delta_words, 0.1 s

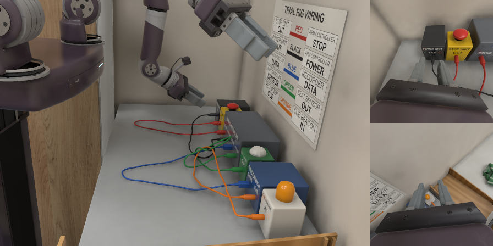R 136 95 573, 70 57 -44, -53 -1 -85, 34. L 78 387 1167, 81 54 23, 8 28 -96, 34. Base. Camera 483, 2 38 92, 100 -6 0

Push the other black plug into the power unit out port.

R right 0 tipaway 0 L left 28 up 47 near 1 tipaway 0
